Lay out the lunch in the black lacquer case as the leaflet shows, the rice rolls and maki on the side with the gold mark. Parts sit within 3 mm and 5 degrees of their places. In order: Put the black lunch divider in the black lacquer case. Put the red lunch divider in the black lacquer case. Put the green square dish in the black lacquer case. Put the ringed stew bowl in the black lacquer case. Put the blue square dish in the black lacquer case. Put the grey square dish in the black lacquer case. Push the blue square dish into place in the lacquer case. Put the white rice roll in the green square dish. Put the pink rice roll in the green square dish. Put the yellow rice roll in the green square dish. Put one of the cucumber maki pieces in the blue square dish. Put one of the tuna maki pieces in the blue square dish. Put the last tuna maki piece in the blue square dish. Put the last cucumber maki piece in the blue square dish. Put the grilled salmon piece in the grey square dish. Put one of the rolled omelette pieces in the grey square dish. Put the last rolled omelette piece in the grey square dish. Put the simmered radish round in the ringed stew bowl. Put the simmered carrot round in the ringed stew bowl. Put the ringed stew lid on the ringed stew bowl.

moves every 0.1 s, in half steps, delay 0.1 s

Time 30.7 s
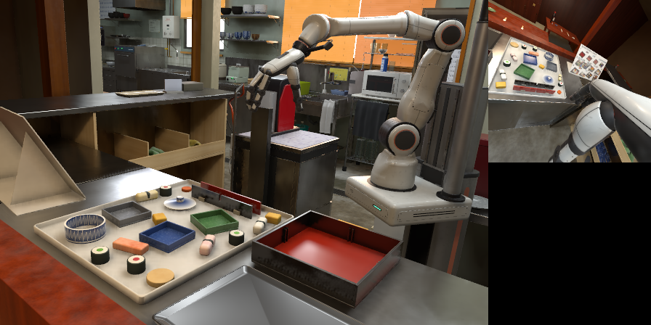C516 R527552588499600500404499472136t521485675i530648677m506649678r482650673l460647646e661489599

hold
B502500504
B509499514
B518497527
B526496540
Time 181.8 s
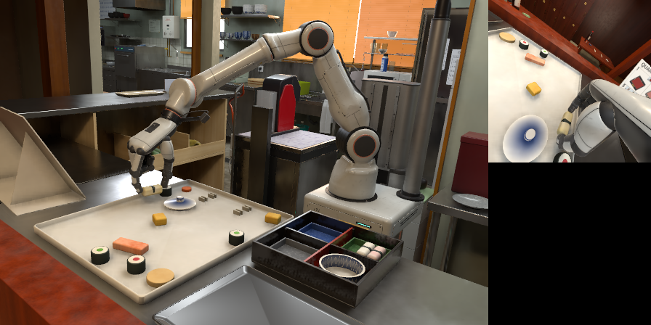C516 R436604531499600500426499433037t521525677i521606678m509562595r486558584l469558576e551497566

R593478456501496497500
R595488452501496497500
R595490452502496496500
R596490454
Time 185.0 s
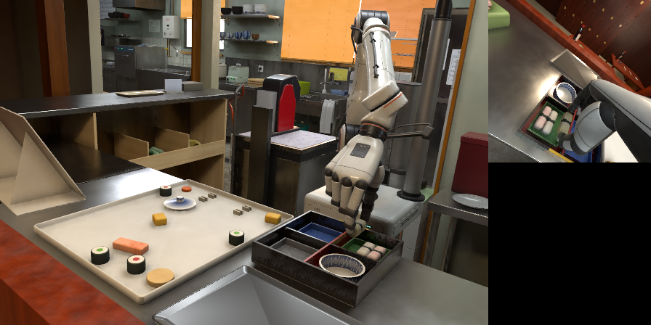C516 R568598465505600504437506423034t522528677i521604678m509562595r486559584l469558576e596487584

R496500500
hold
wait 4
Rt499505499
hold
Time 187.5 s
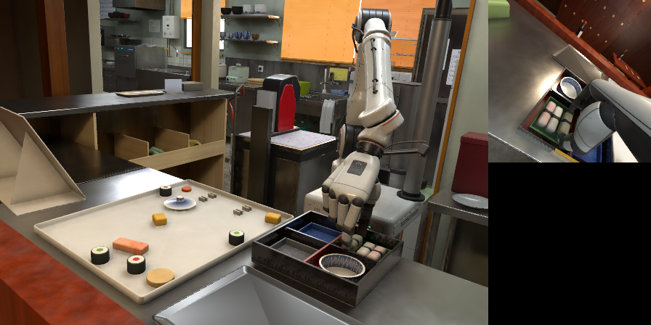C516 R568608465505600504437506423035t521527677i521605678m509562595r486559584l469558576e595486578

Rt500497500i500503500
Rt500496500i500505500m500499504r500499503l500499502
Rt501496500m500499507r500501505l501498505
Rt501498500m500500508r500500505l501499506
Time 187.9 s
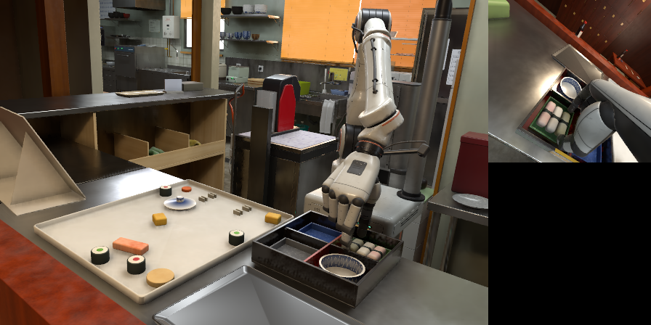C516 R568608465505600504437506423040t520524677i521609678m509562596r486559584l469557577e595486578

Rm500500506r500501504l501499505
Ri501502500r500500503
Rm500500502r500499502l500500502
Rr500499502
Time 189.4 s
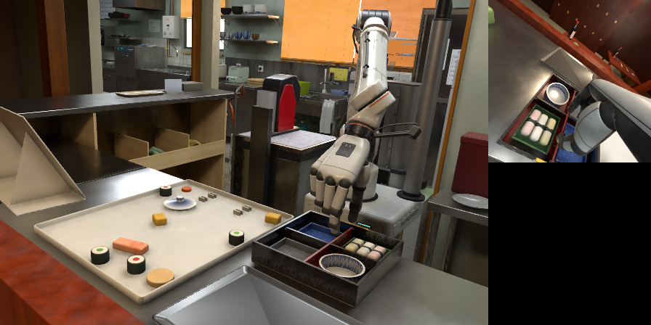C516 R557597464506600503432506427035t521527677i522606678m509562605r486557594l469556584e596486580

R390494494496522500500t500504499i500494499m500500498r500500498l501500498
R390494494497522502500t500501500i500498500m500500501r499500500l501500500
R389494492497522502500t500502500i500498500m500500501
R390494494497522502500t500504500i500496500m500500497r500500497l500500498
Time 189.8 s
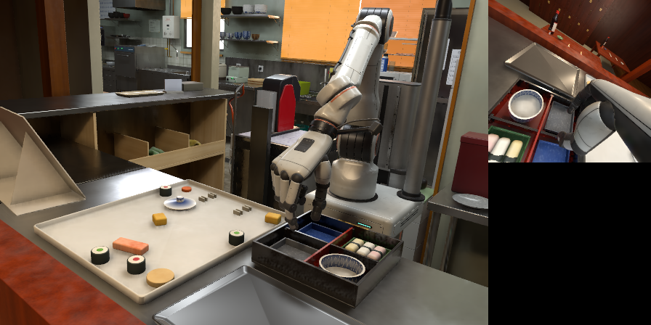C516 R533596462507600499422505438030t521530676i522602678m509561604r486557593l470556583e594486570

R387496493495522503500t500501500i499499500m500501500r500500501l500500501
R390498494495522503500i499501500
R390500494497522502500m500500503r500500502
R389502492497522502500
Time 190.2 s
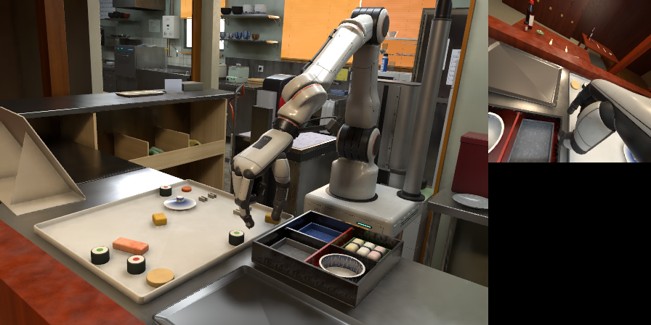C516 R509595460508600495413505451028t521532676i521602678m509562604r486557594l470556585e586487560

R389504492496522505500
R391504493496522505500
R391504493494522506500
R391506493494522506500
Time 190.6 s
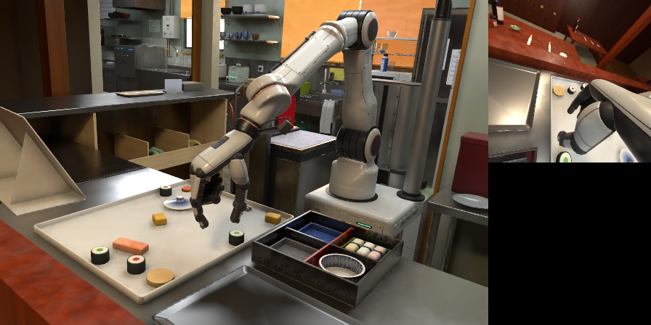C516 R485596457507599492406504466029t521531676i521603678m509561606r486557594l470556585e574491549

R391508493496522505500
R391510493496522505500
R391512493496522505500
R391512493496524505500
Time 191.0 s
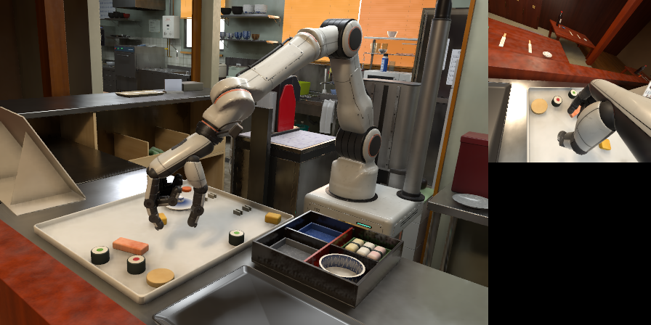C516 R461598455505599488402502481029t521531676i521603678m509561606r486557594l470556585e561498540

R393512492496522505500
R399512493496520505500
R406512493496520505500
R420508494496518505500
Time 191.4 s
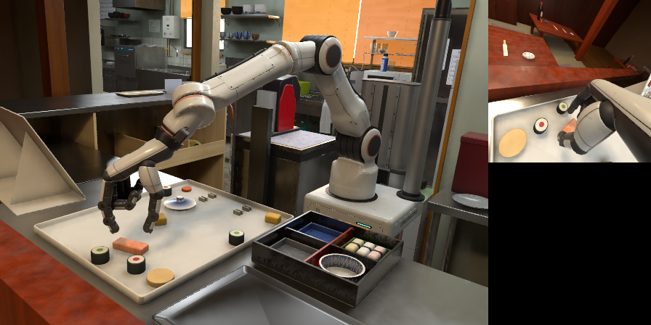C516 R438601453502599485400502497029t521531676i521603678m509561606r486557594l470556585e547510532

R442506494496512505500
R466502498498508504500
R487500499
hold
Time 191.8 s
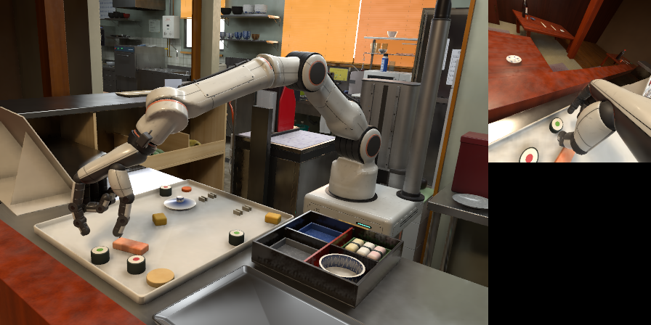C516 R424602452500599483400501506029t521531676i521603678m509561606r486557594l470556585e538519528

R502500499499500503500
hold
hold
hold
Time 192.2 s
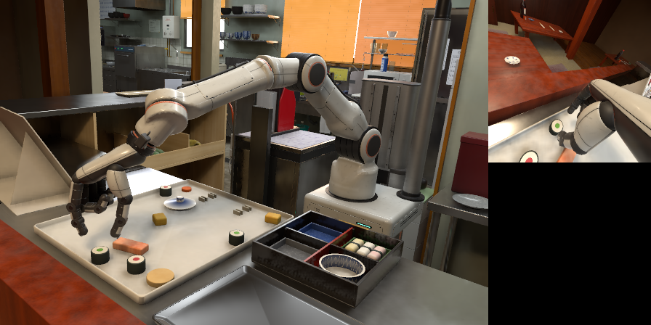C516 R424603452499599483400500507029t521531676i521603678m509561606r486557594l470556585e538520528

hold
R506496501
hold
hold
hold
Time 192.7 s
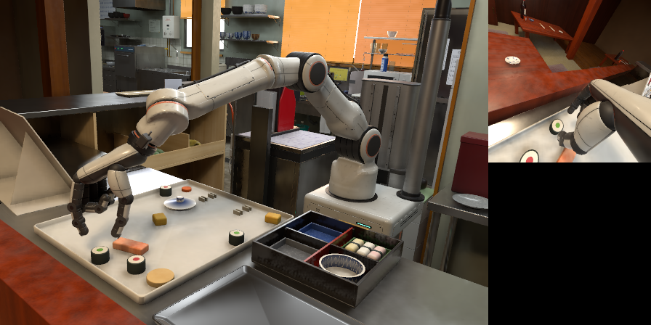C516 R424602452499599483400500507029t521531676i521603678m509561606r486557594l470556585e539519528

hold
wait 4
R503510489
R503524479
R504532481500498500500
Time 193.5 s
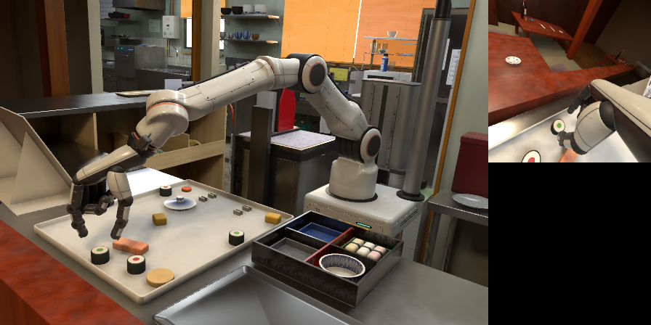C516 R424604450499599483400500507029t521531676i521603678m509561606r486557594l470556585e538520527

R502528492
R502526499
R503526501
R503514501
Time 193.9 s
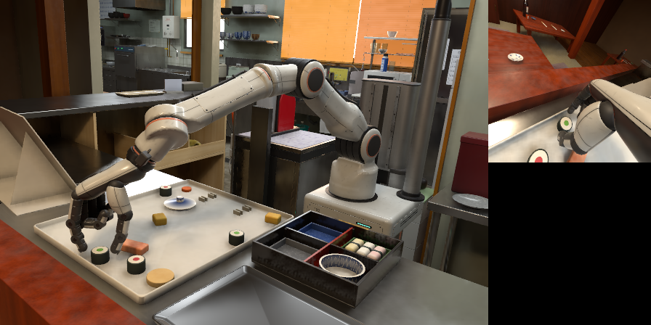C516 R424611448499599483400500506029t521531676i521603678m509561606r486557594l470556585e537523525

R501502502
hold
Rt500502500i500497500
Rt500508500i500491500
Rt500511500i500488500
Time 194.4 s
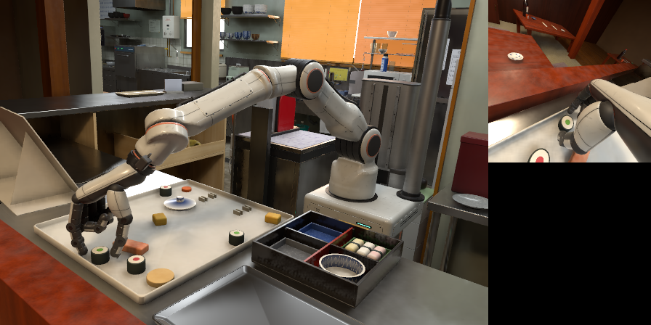C516 R424612448499599483400500506028t521532676i521601678m509561606r486557594l470556585e537524525

Rt500511500i500488500
Rt500504500i500499499
Rt500501499i500496498m500500498r500500499l501500498
Rt501502498i501495498m500500495r500500496l501500496
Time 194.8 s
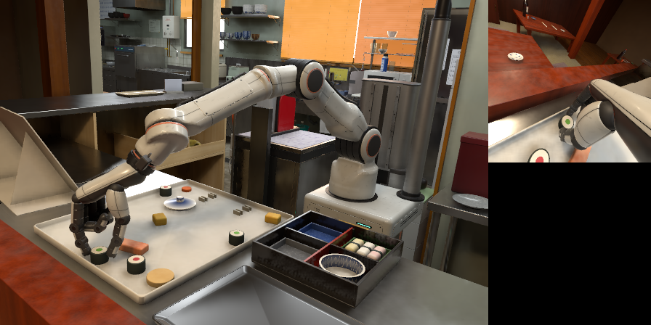C516 R424612448499598483400500506017t521539677i521595678m509562606r486557594l470556585e537524525

Rt501504499i501493499r500500496
Rm500500495r500500496l501500496
Rt500506499i500495499m500500495r500500496l501501496
hold
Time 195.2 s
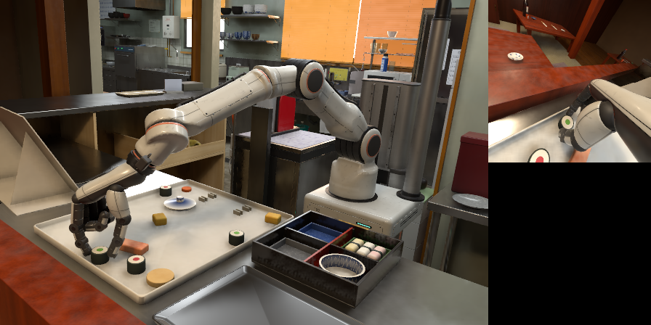C516 R424612448499599483400500506018t522538677i522592678m509562599r486557589l470556580e537524525

R503494501t500505499m500500496r500501497l500501497
R503474501
R506452501m500501498r500502498
R523440507498492501500
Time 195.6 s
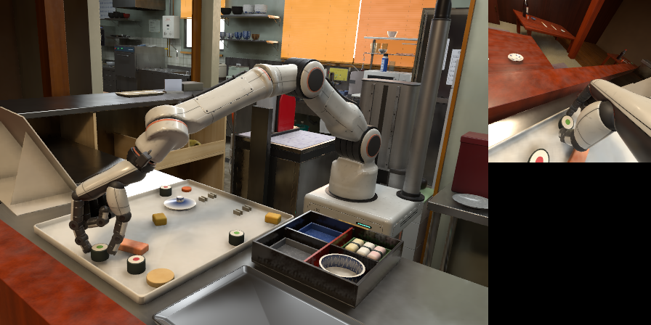C516 R425609448499598483400500506017t521538676i521593678m509562595r486558585l470557577e537523525

R545446512498482501500
R566462515499474503500
R582480517498468501500
R590488519498464501500
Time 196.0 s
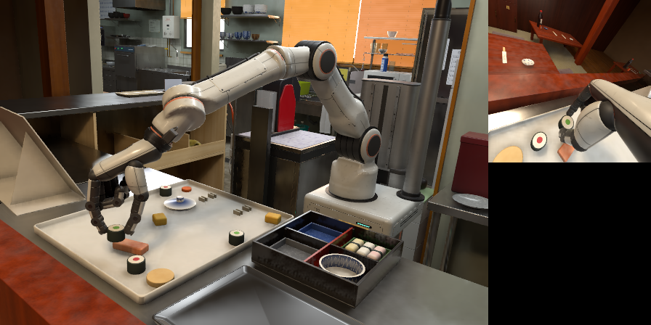C516 R436599450499598482400498491018t521538676i521593678m509563594r486559584l470557576e545512531

R591488521498464501500
R593488520500464500500
R590488519499464498500
R590488519499464498500
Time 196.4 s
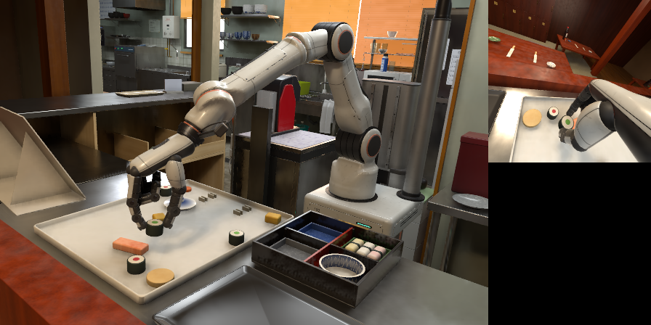C516 R455597454501598482407495464018t521538676i521593678m509563594r486559584l470557576e557499541

R590490519497464499500
R592492518497462499500
R589492517499464498500
R589492517498464497500
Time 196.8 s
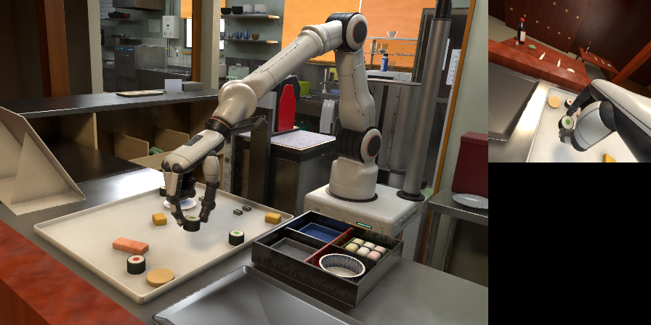C516 R475595458504598482420492441018t521538676i521593678m509563594r486559584l470557576e568492550

R590494519496462498500
R590496519496462498500
R589498517496464498500
R589500517495464496500
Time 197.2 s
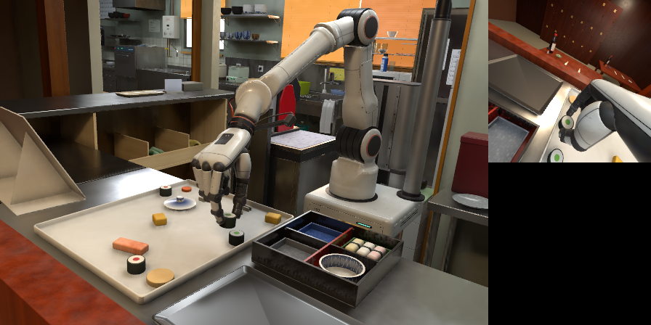C516 R495595462507598483439491422018t521538676i521593678m509563594r486559584l470557576e578488558

R590500519495462496500
R590500519496462498500
R590502519498464497500
R589506517498464497500
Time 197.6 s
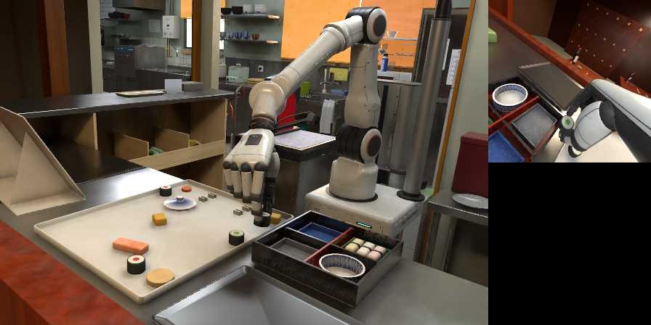C516 R514595466511598483462488408018t521538676i521593678m509563594r486559584l470557576e586486564

R589506517496462498500
R589504517495464496500
R589504517498464497500
R583506516498466497500
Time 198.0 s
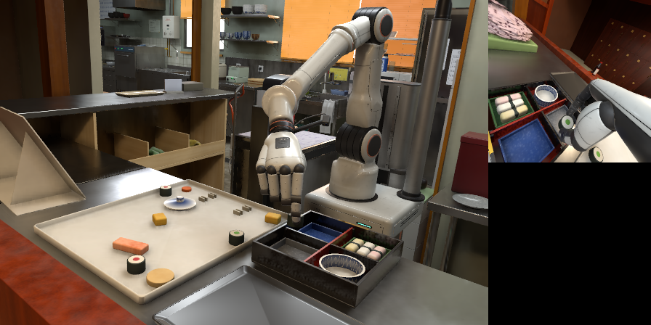C516 R534596470514598484488486402018t521538676i521593678m509563594r486559584l470557576e592486569

R572504513498470497500
R555504513500476496500
R539502509500482496500
R521500503
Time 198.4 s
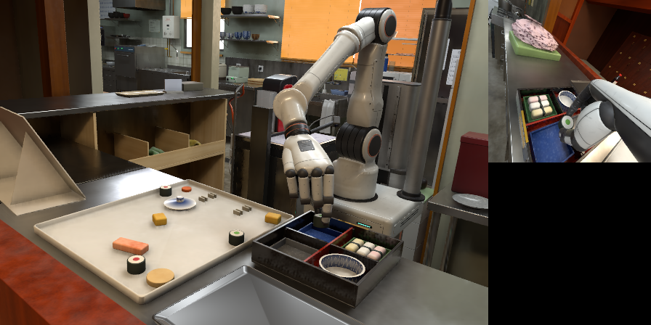C516 R549598473517598487508485401018t521538676i521593678m509563594r486559584l470557576e595486572

hold
hold
hold
hold
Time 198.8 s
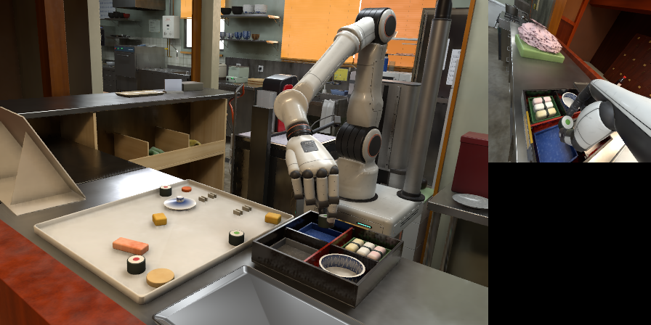C516 R550598473519597487510485402018t521538676i521593678m509563594r486559584l470557576e595486572

hold
R499500503
hold
hold
hold
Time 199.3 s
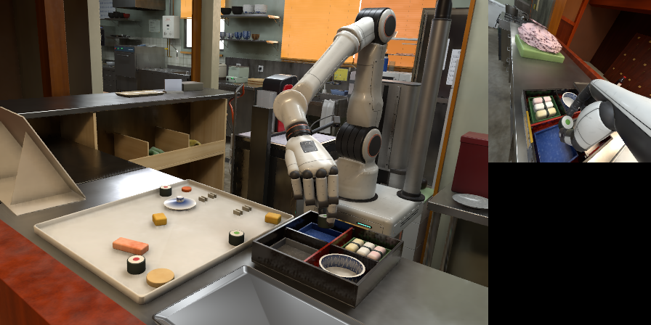C516 R550598474519597487510485402018t521538676i521593678m509563594r486559584l470557576e595486572

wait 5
R495520503
R494540506
R496546505500502500500
R497542502
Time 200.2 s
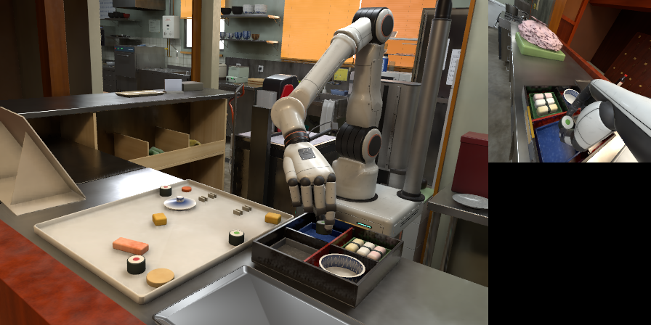C516 R550604474519597487510485402018t521538676i521593678m509563594r486559584l470557576e592486569

R499534503
R501522502
R501510502
hold
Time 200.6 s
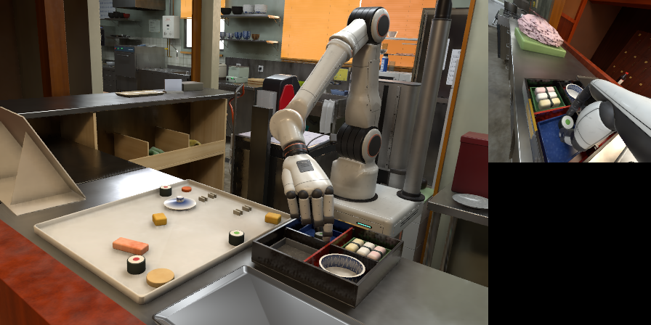C516 R549610474519597487509485401018t521538676i521593678m509563594r486559584l470557576e588486566

hold
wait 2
Rt500503500i500498500
Rt500501500i500499500
Rt500499500i500501500
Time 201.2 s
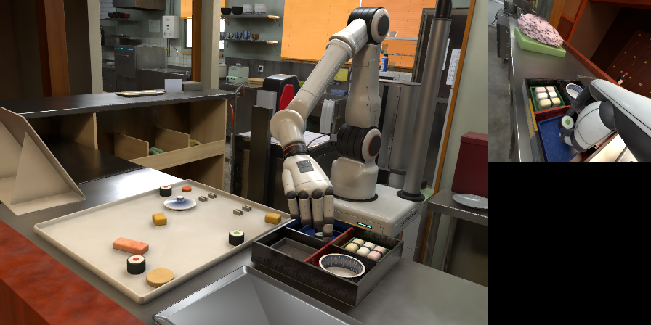C516 R549610474519597487509485401018t521538677i521593678m509563594r486559584l470557576e588486566

Rt500498500i500501500
Rt500498500i500502500
hold
hold
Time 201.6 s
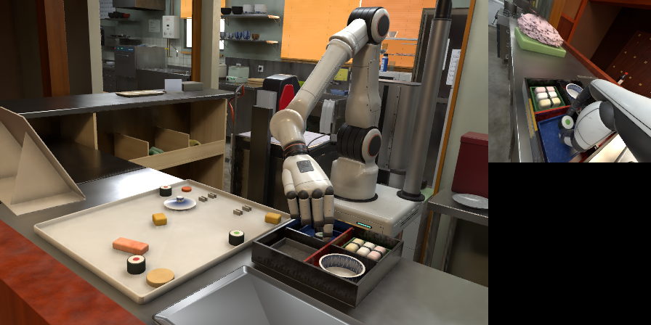C516 R549610474519597487509485401021t521536677i521595678m509563594r486559584l470557576e588486566

Ri500501500m500500503r500499503l500499502
Rm500498505r500499506l501498504
Rm500498506r500499506l501497504
Rm500498505r499499505l501499504
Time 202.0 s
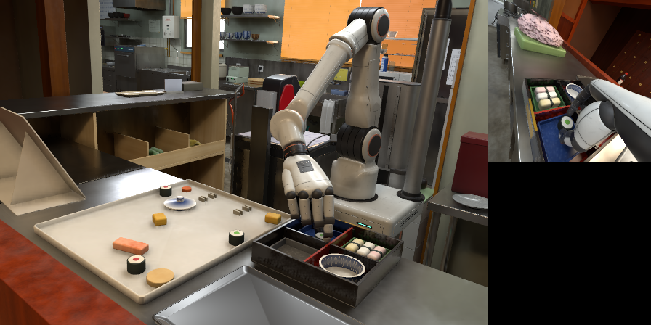C516 R549610474519597487509485401022t521536677i522597678m509562597r486558587l470556579e588486566

Rm500500503r499500503
Rm499500503r500500503l500500502
R500486500m499501503l500500502
R500464500r500500501l500501502
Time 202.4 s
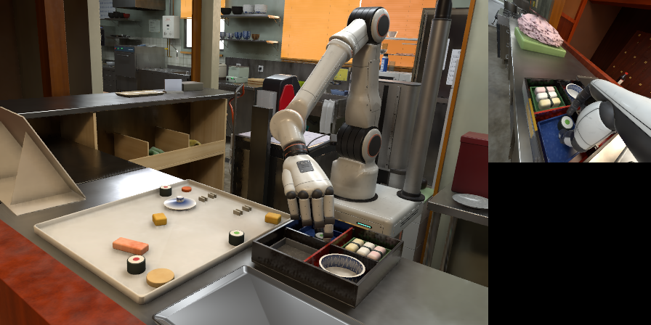C516 R549610474519597487509485401021t521536677i522597678m509560602r486557593l470555583e588486566

R490444499501502502500t500495500i499505500m500501502
R472438494502508503500m500501502
R448450485503518505500i500504500
R421472476506526506500
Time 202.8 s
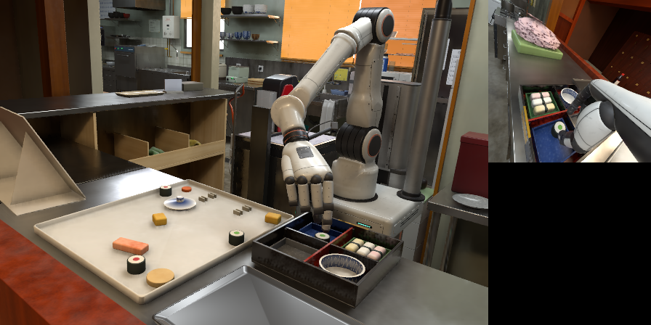C516 R547600473517598487506486401028t521532677i521601678m509561605r486557594l470556585e593486570

R406488472507532507500
R403492469506534510500
R404492471505534511500
R404494471505534511500
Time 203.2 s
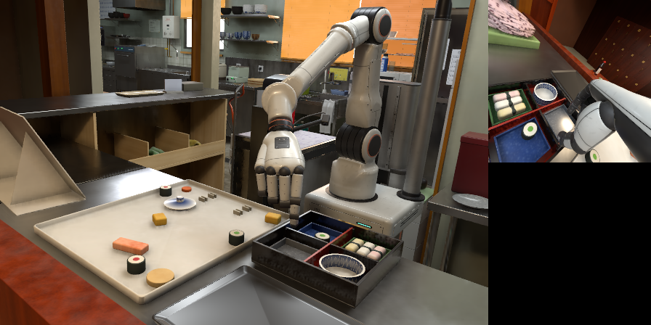C516 R527596467510599489485490402029t521531677i522602679m509562605r486557594l470556585e589486567

R403496469506534513500
R403498469506534513500
R404500471506534513500
R406502472506532510500
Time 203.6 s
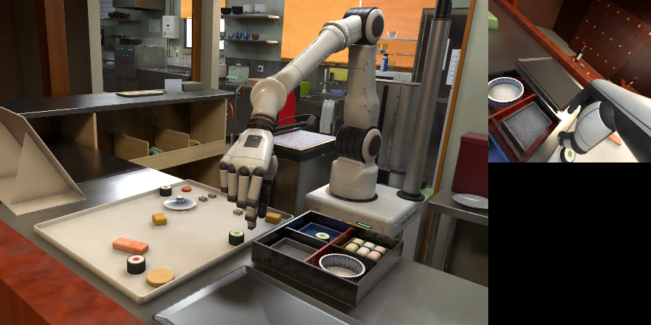C516 R506595461502600492461493408029t521531677i522602679m509562605r486557594l470556585e582487560

R411504471508530509500
R412506473508530509500
R411508471508532509500
R406512472510534508500
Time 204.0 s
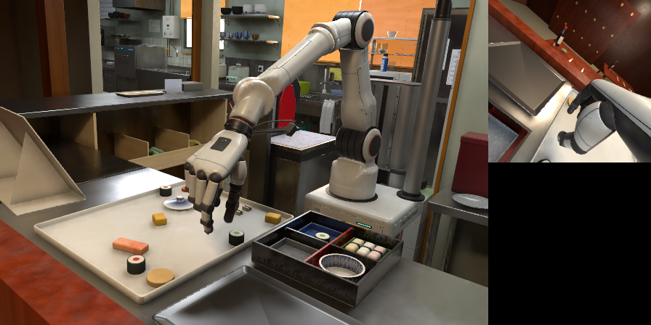C516 R485596454496600498441497419030t521531677i522602679m509562605r486557594l470556585e572491550

R401514470511534510500
R401514470511534510500
R405514470510532508500
R412514473508530509500
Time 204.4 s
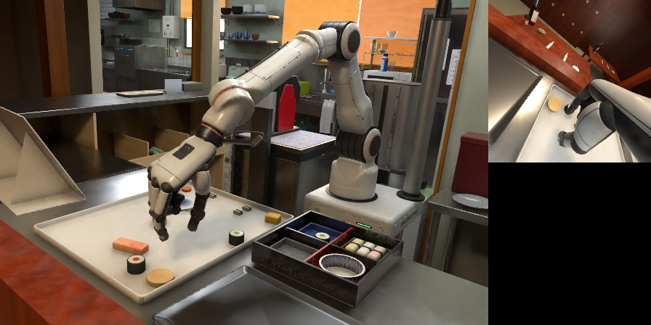C516 R464599448494600507423500437030t521531677i522602679m509562605r486557594l470556585e560500537

R422512478508526509500
R442510482507520507500
R462506488504514507500
R481502496
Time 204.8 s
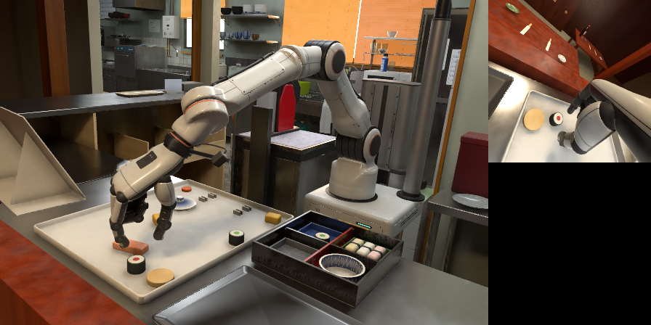C516 R447602442494599514412501453030t521531677i522602679m509562605r486557594l470556585e549512525

hold
hold
hold
R501500502
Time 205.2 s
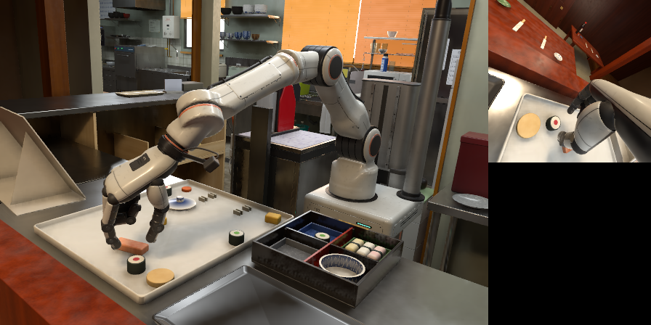C516 R445602442492599515410500455030t521531677i522602679m509562605r486557594l470556585e548515524

hold
hold
hold
hold
R505512492
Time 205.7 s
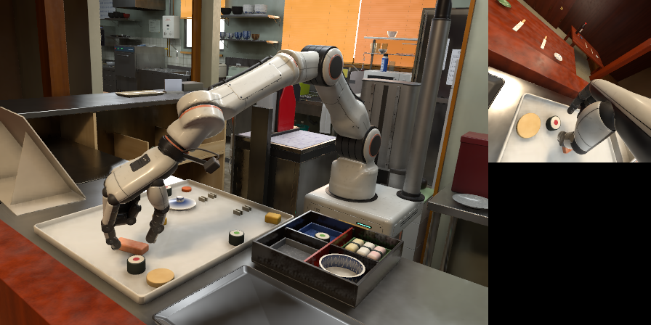C516 R445602442492599515411499455030t521531677i522602679m509562605r486557594l470556585e548514524

R508526483
R508532486
R504528495
R503526501
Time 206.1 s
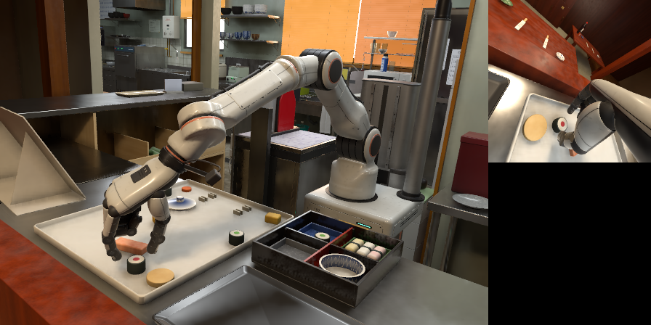C516 R446608439492599515411500455030t521531677i522602679m509562605r486557594l470556585e547517522

R501524502
R501514502
hold
hold
